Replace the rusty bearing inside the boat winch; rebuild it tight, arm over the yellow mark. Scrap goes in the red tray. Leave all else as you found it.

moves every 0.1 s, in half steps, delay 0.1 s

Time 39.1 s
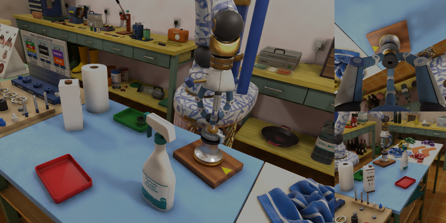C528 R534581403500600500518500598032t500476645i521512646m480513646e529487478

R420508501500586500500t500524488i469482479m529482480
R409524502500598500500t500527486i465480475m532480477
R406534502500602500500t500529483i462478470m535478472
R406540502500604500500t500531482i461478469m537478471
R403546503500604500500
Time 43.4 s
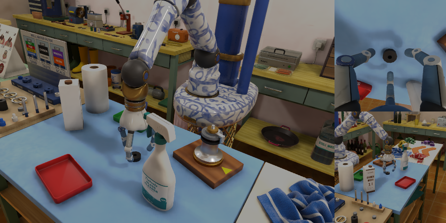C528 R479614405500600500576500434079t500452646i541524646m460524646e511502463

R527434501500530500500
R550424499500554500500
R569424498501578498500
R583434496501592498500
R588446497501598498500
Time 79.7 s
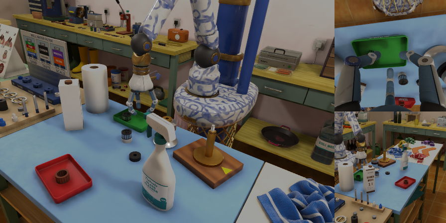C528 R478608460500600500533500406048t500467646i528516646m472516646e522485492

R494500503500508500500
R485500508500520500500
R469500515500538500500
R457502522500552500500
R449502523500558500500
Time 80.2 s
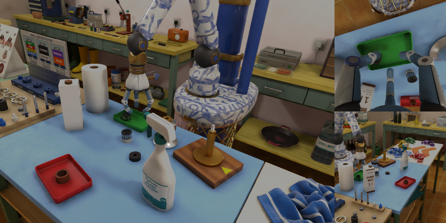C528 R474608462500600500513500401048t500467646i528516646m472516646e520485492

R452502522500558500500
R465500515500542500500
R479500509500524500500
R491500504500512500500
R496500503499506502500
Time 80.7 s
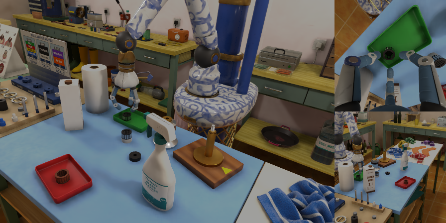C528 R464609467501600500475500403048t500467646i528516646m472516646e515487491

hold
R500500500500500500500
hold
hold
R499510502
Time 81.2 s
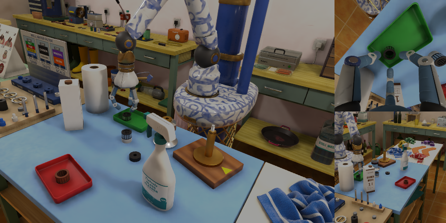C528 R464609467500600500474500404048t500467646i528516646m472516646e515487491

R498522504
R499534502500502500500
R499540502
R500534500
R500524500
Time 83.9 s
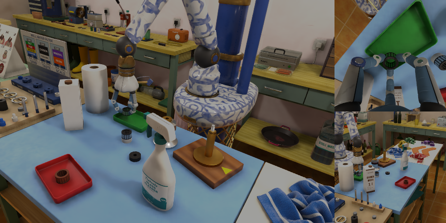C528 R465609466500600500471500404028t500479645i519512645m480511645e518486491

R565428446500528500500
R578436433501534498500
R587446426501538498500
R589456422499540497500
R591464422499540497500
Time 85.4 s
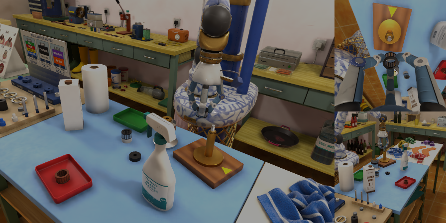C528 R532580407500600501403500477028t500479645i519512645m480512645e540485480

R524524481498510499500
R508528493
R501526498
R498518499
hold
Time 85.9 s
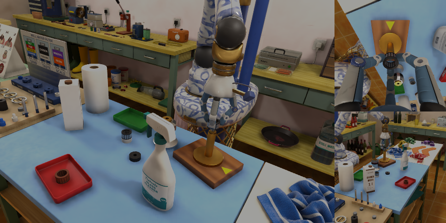C528 R537587403500600500401500484028t500479645i519511645m480512645e540487475

hold
hold
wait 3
R502502501
R502506501
R502508501
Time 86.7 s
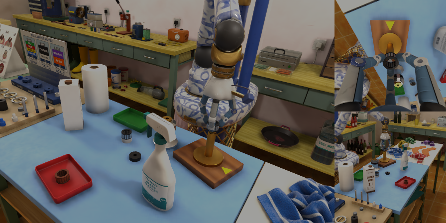C528 R537587403500600500401500484028t500479645i519511645m480512645e540487475

R500508500
R500510500
R500510500
R500510500
R499508502m537478471
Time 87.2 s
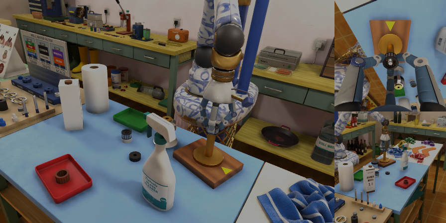C528 R537590403500600500401500484028t500479645i519511645m480512645e540488474

R499506502
hold
hold
hold
R500508500
R500522500
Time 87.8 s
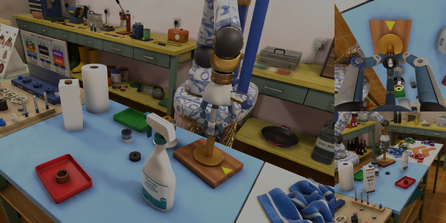C528 R537591403500600500401500484028t500479645i519511645m480512645e540488473

R500540500
R500554500
R500560500
R500558500
R501542503
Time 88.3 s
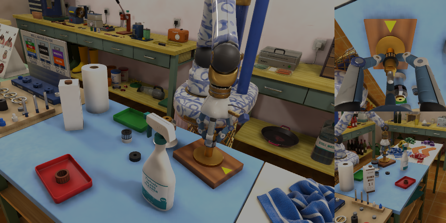C528 R537604403500600500401500484028t500479645i519511645m480512645e539492466

R501528503
R500516500
R500512500
hold
hold
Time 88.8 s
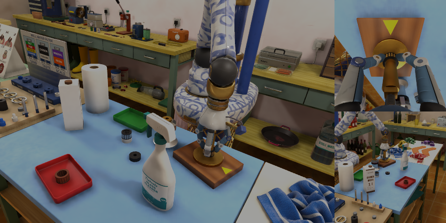C528 R537611403500600500401500484028t500479645i519511645m480512645e539493463

hold
R496488500t500516493i479487488m521488489
R492474498t500501500i499500500m501500500
R494450499t500499500i501500500m499500500
R496430500t500500499i501501500m499501500
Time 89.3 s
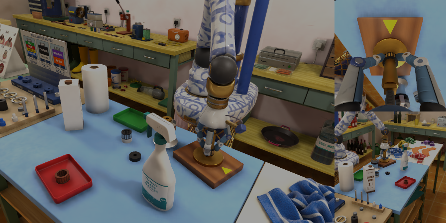C528 R537607403500600500401500484031t500476646i520511646m479511646e539492466

R496410500t500500499i501501500m499502500
R498404499t500500499i502502500m498502500
R498414499t500492499i507505500m493505500
R496432500t500485500i512507500m488507500
R483454507t500481501i516509501m484509501
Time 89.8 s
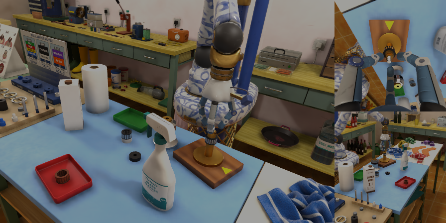C528 R536585403500600500401500484042t500471646i525515646m475515646e541486477

R466470514t500484501i515508501m485508501
R438484524
R412498533i506503500
R395510540
R387516542
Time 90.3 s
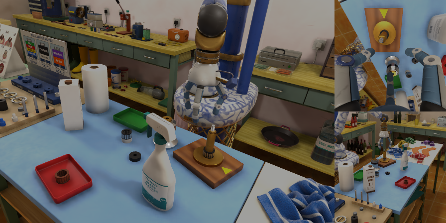C528 R521580409500600500401500484080t500452647i541524647m459524647e537484482

R385522543
R385526543
R385530543
R386536544
R393548541
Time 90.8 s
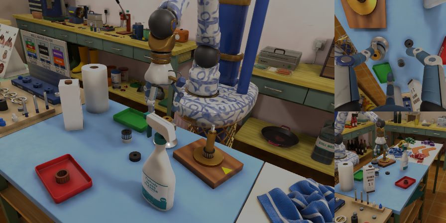C528 R490587421501600500401501484081t500452647i542524647m458524647e527486481

R403558537
R424564528
R449564520
R474550511
R491532504
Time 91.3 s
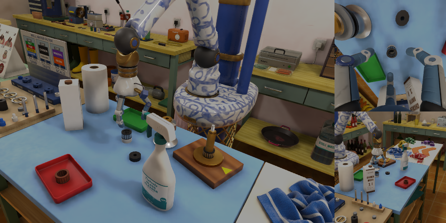C528 R469603429501600500401501484081t500452647i542524647m458524647e516493475

R500516500
R500506500
R500502500
hold
hold
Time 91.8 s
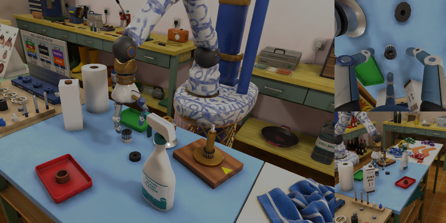C528 R469606429500600500401500484081t500452647i542524647m458524647e515493474

hold
R500508500t500506500i495497500m505497500
R500518500t500511500i490495500m510495500
R500534500t500512500i489494500m511494500
R500546500t500501500i498499500m502499500
R498548499t500511497i487492496m513492496
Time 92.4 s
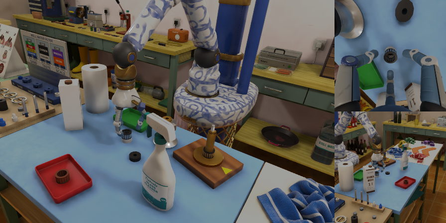C528 R469613429500600500401500484060t500462647i533519647m467519647e513496471

R500540500t500503500i497498500m503498500
R502530501t500509498i489493497m511493497
R502520501t500519494i477487490m523487490
R500510500t500499501i502501501m498501501
Ri508505503m492505503
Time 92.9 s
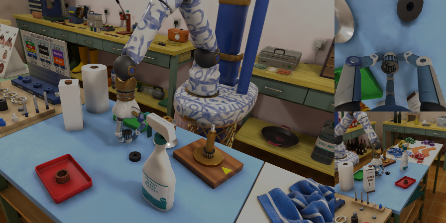C528 R469620429500600500401500484032t500474644i520511643m480511643e510499468

Rt500490503i511507504m489507504
Rt500495501i506504502m494504502
R500500500t500503500i498499500m502499500
Rt500506500i495497500m505497500
hold
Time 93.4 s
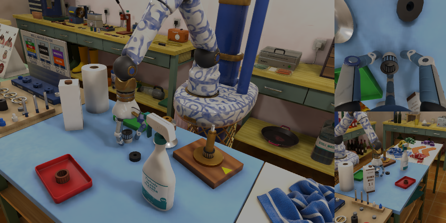C528 R469620429500600500401500484047t500469647i528516647m472516647e510499468

Rt500505500i495497500m505497500
Rt500506500i495497500m505497500
Ri495497500m505497500
Rt500506500i495497500m505497500
Rt500506500i495497500m505497500
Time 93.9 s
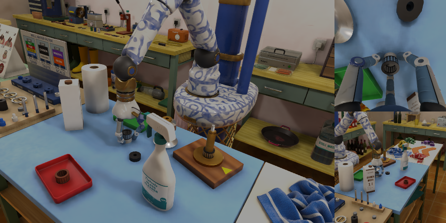C528 R469620429500600500401500484033t500476647i521512647m479512647e510499468

Rt500503499i496498498m504498498
Rt500506496i491495495m509495495
Rt500510494i486492492m514492492
Rt500511495i486492493m515491493
R500496500
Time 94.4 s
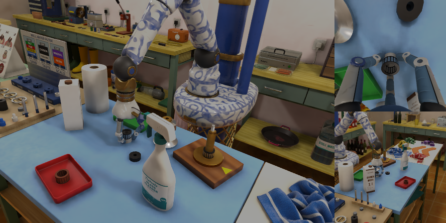C528 R469620429500600500401500484030t500477646i520511646m480511646e510499468

R500486500m514492494
R502470501
R507442499i487492494
R516416495
R537400486
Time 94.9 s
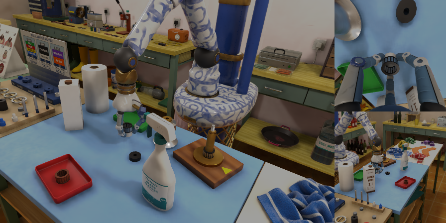C528 R470609429500600500401500484030t500477646i519511646m480511646e515494473

R559396479
R582408469
R598424464
R610442459
R618456456
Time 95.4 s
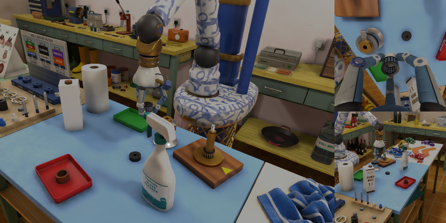C528 R493586420500600500401499484030t500477646i519511646m480511646e530485482

R622468454
R624476454
R623484456
R618490456
R600500460m515493493
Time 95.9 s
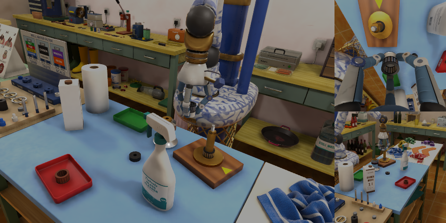C528 R525580407499600500401499484030t500477646i519511646m480511646e539485481

R577510470
R548522482
R522528493
R505528498
R500524500
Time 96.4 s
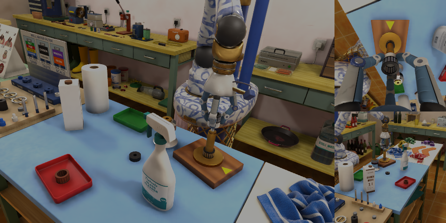C528 R537585403499600500401500484030t500477646i520511646m480511646e541486476

hold
hold
R499500502
hold
hold
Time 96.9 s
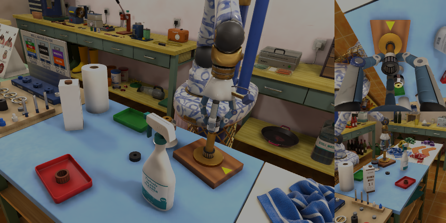C528 R537588403500600500401500484030t500477646i520511646m480511646e541487475

R500498500
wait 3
R500502500
R501506498
R501508498
R500510500
R500510500
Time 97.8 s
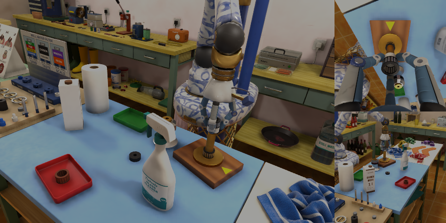C528 R537589403500600500401500484030t500477646i520511646m480511646e541487474

R500510500
R500508500
R499506502
hold
hold
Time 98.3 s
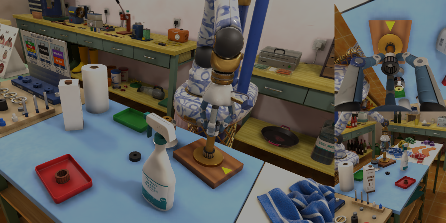C528 R537592403500600500401500484029t500477646i520511646m480511646e541488473

hold
R500506500
R500516500
R500532500
R500544500
R500548500
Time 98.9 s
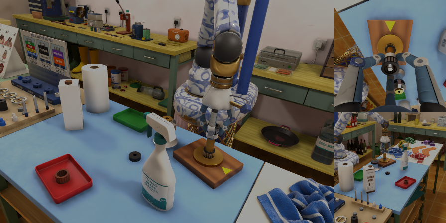C528 R537597403500600500401500484029t500477646i520511646m480512646e541489470

R500544500
R500532500
R500518500
R500512500
R500508500
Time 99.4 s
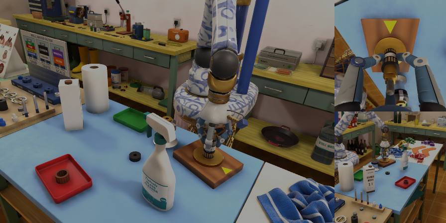C528 R537606403500600500401500484029t500477646i520511646m480512646e540492466

R500504500
hold
hold
R500498500500498500500t500508497i490494496m511494495
R500498500500494500500t500503499i497498499m504498499
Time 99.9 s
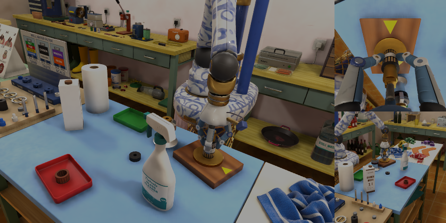C528 R537607403500600500401500483030t500477646i520511646m480512646e540492465

R498500499500492500500t500499500i501500500m499500500
R498500499500492500500t500499500i501501500m499501500
R500500500500492500500t500498500i501501500m499501500
R500498500500492500500t500498500i502501500m498501500
R500488500t500494500i505503500m495503500
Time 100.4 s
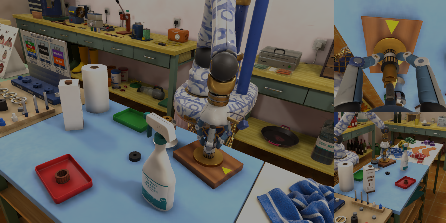C528 R537607403500600500403500476035t500475646i522513647m478513647e540492465

R500474500t500489500i510505500m491506500
R502448501t500485500i514508500m487508500
R502428501t500482500i516509500m485509500
R500420500i513508500m487507500
R497424501t500492500i508505500
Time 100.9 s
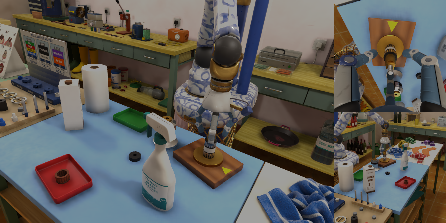C528 R537594403500600500403500475069t500456647i537521647m464521647e540489471

R496442503500504500500
R492460507500508500500
R474476520501510498500
R451486537501510498500
R428496555500508500500
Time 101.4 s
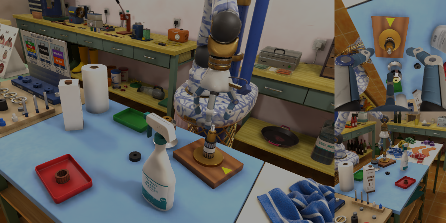C528 R533582406501600500402500481081t500451647i542524647m458524647e541485479

R413502567
R407510573502502501500
R407518573
R420528562
R439532547
